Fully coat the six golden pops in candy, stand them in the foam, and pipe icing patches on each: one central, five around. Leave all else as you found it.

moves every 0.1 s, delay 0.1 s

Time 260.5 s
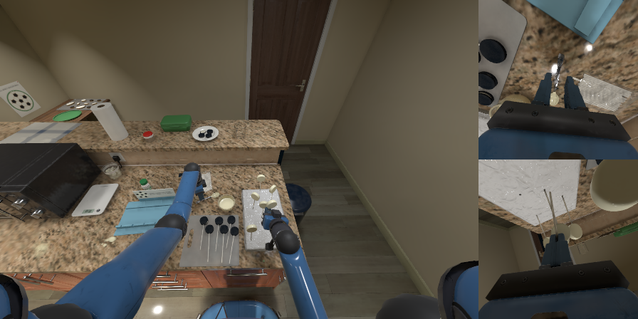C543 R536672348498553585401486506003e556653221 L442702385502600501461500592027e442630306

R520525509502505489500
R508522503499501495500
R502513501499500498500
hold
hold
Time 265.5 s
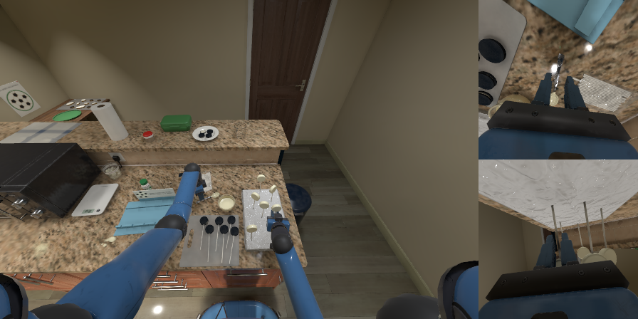C543 R544690352510554584401501511015e555654225 L442703385502600501461500592027e442630305

hold
R498500492499500499500
R497500482499499499500
R497500475
R497500473
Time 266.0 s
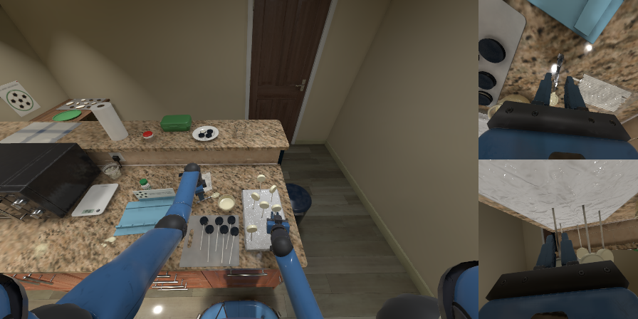C543 R543690348510555583401502511015e556654221 L442703385502600501461500592027e442630305

R497499474
R498499478501501501500
R499500488
hold
hold
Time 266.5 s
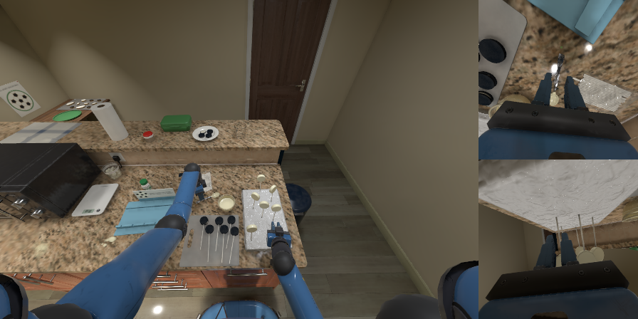C543 R542690337510554584401501511015e561650212 L442703385502600501461500592027e442630306

R500500500
hold
L499505499
L497516498500499500500
L497522498
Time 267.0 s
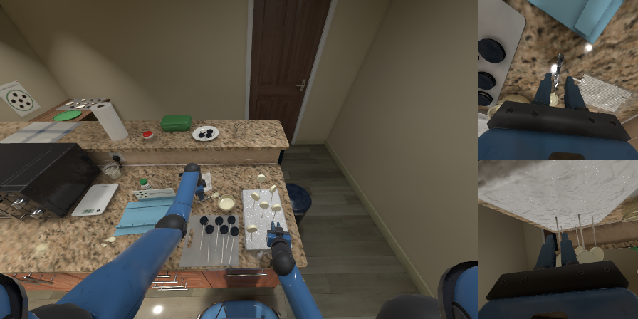C543 R542690336510554584401501511015e561650212 L442704385502600501461500592027e442630306

L498523499
L499517500
L500507500
hold
hold
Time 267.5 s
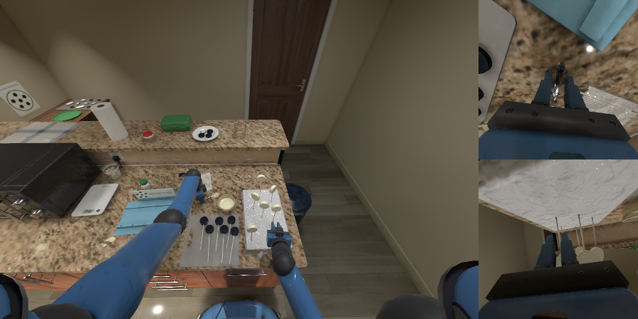C543 R542690336510554584401501511015e561650212 L441713384502600501460500592027e441627308

L500500500500500500497
L500500500
hold
L500500500500500500497
hold
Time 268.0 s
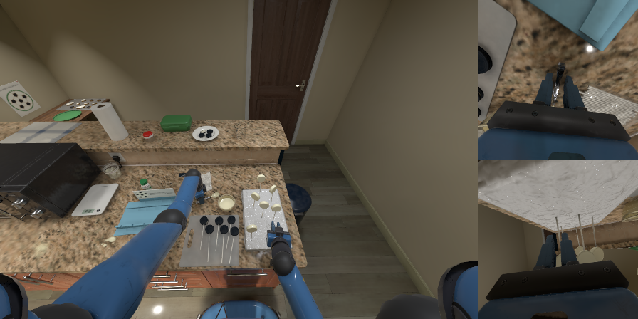C543 R542690336510554584401501511015e561650212 L441713384502600501460500592021e441627309

L500499500500500500497
hold
L500500499500500500497
hold
L500500500500500500497
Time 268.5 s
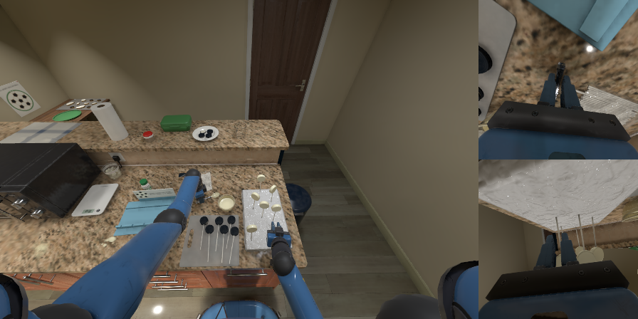C543 R542690337510554584401501511015e561650212 L441713384502600501460500592015e441627309

hold
L500499500500500500497
hold
L500500500500500500497
hold
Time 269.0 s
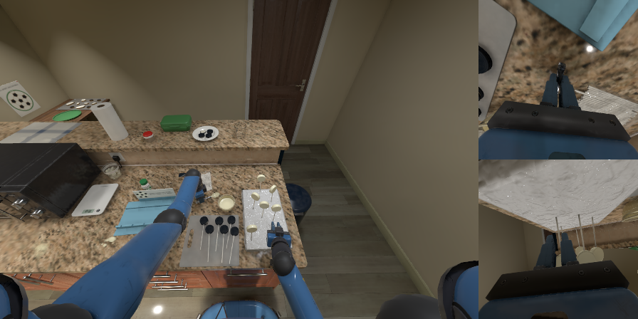C543 R542690336510554584401501511015e561650212 L441713384502600501460500592010e441627309

hold
hold
hold
L500491499497500500500
L501480498494501500500
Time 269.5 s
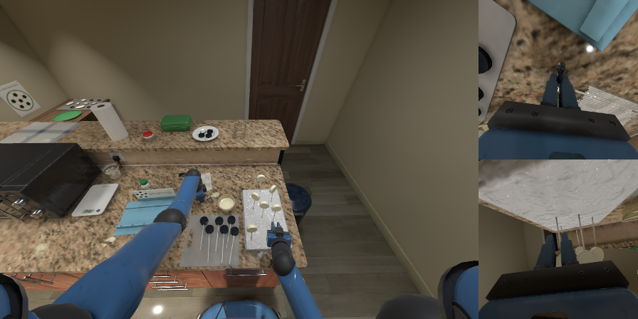C543 R542690336510554584401501511015e561650212 L441713384502600500460501592010e441626309

L505470499492506499500
L510464500492511499500
L518463503494519499500
L526467506496527499500
L529474507500531498500
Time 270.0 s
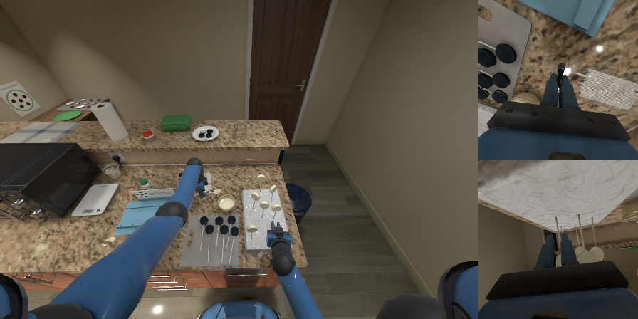C543 R542690336510554584401501511015e562650212 L445697384502599488476512596010e444621313

L528481508503534497500
L526488508504535498500
L524490508505535498500
L522492507506534498500
L520494507506534499500
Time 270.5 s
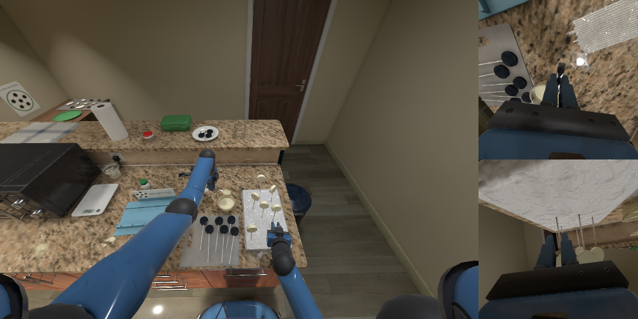C543 R542690336510554584401501511015e561650212 L461687389499600494545506589010e453620313

L520496507506535500500
L520496507507535501500
L520498507507535502500
L520501507507534502500
L517507506507532502500
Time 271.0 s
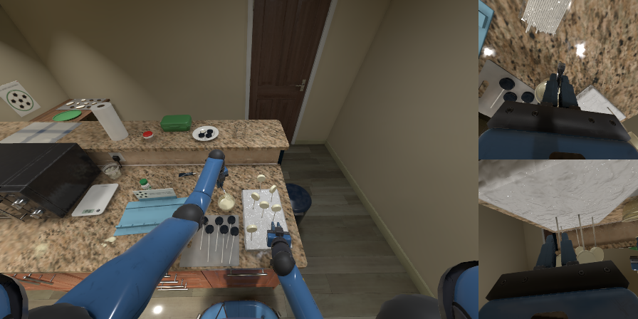C543 R542690336510554584401501511015e561650212 L471685393497600506588499548010e457623311

L512513505508528503500
L507512501513517504500
L503508496520506503500
L500505493523501502500
L500505493522499502500
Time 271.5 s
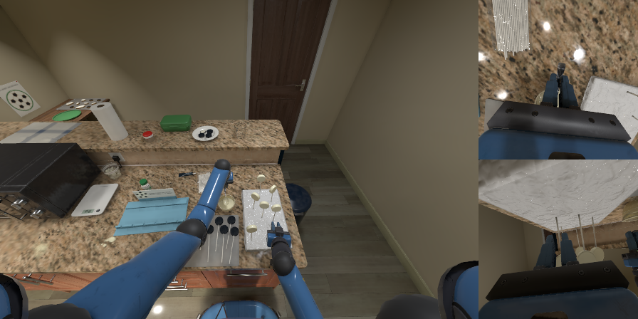C543 R542690336510554583401501511015e561650211 L477691393497594534600500509010e458638293

L500509495515499501500
L500513497508500500500
L500513499
L500513499
L500508499
